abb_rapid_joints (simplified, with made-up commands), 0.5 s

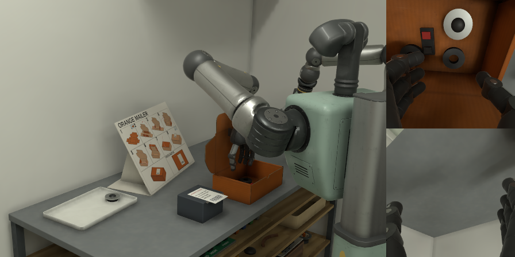R joints 130 44 -121 104 -71 8 62, 607 -273 219, 34 -3 -94, 8 100 -1, 126, tips 0 -76 145, 23 73 147, 0 74 147, -23 74 147. L joints 116 14 -116 100 -67 21 112, 515 47 111, 1 0 -100, -46 89 0, 69, tips 0 44 145, 23 -42 146, 0 -43 147, -23 -42 146. Torso joints 657. Base. Camera -941 971 721, 86 -43 -27, -44 -90 2
T_ROB_R: MoveAbsJ [129.8,43.6,-121.2,104.2,-71.3,8.3,62.4], v10, fine, tool0;
T_ROB_R: g_MoveTo 126.1;
T_ROB_R: Set_thumb [0.0,-75.8,145.0];
T_ROB_R: Set_index [23.0,73.4,146.8];
T_ROB_R: Set_middle [0.0,74.3,146.7];
T_ROB_R: Set_ring [-23.0,73.7,147.0];
T_ROB_L: MoveAbsJ [116.1,14.1,-116.2,100.0,-66.6,20.7,112.0], v10, fine, tool0;
T_ROB_L: g_MoveTo 68.5;
T_ROB_L: Set_thumb [0.0,43.6,144.7];
T_ROB_L: Set_index [23.0,-42.2,146.2];
T_ROB_L: Set_middle [0.0,-42.7,146.5];
T_ROB_L: Set_ring [-23.0,-41.9,146.2];
Set_torso [657.5];
Set_base [0.0,0.0,0.0];

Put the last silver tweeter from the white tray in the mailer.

T_ROB_R: MoveAbsJ [129.7,43.7,-121.3,104.3,-71.2,8.2,62.4], v10, fine, tool0;
T_ROB_R: Set_thumb [0.0,-75.8,145.3];
T_ROB_R: Set_index [23.0,73.8,146.6];
T_ROB_R: Set_middle [0.0,74.3,146.6];
T_ROB_R: Set_ring [-23.0,74.1,146.8];
T_ROB_L: MoveAbsJ [121.5,32.1,-117.5,122.8,-67.9,16.8,115.0], v300, fine, tool0;
T_ROB_L: g_MoveTo 70.1;
T_ROB_L: Set_thumb [0.0,44.5,144.7];
T_ROB_L: Set_index [23.0,-42.8,146.2];
T_ROB_L: Set_middle [0.0,-43.3,146.5];
T_ROB_L: Set_ring [-23.0,-42.6,146.2];
Set_torso [658.7];
Set_base [0.0,-0.1,0.0];
